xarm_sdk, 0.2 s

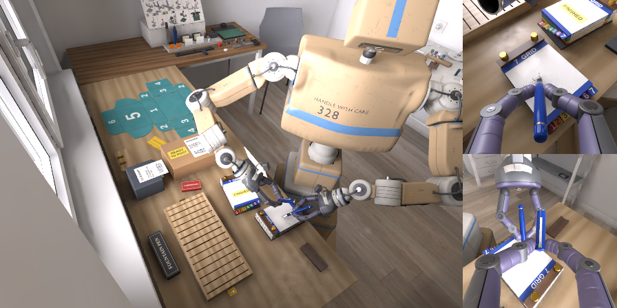R 366 -161 152, 12 86 -49, 99 -7 11, 6, tips 0 -11 145, 0 11 146. L 344 -86 75, 12 -71 -69, -99 -14 -3, 5, tips 0 11 146, 0 -11 146. Base. Camera 926 -235 914, -68 -13 -72, -25 96 7
right.set_servo_cartesian([366.3, -161.3, 151.5, 167.7, -59.6, 96.4])
right.set_gripper_position(43)
right.move_thumb(0.0, -11.5, 145.0)
right.move_index(0.0, 11.4, 145.7)
left.set_servo_cartesian([343.7, -85.9, 75.3, -177.4, -46.2, -83.7])
left.set_gripper_position(35)
left.move_thumb(0.0, 11.0, 145.8)
left.move_index(0.0, -10.8, 145.8)
base.move(0.0, 0.0, 0.0)

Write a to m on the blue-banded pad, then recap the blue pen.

right.set_servo_cartesian([366.3, -161.2, 151.6, 167.6, -59.6, 96.4])
right.set_gripper_position(0)
right.move_thumb(0.0, 14.6, 129.9)
right.move_index(0.0, -27.0, 119.8)
left.set_servo_cartesian([343.3, -90.3, 77.8, -177.4, -46.1, -83.7])
left.set_gripper_position(0)
left.move_thumb(0.0, -15.9, 130.0)
left.move_index(0.0, 29.6, 116.8)
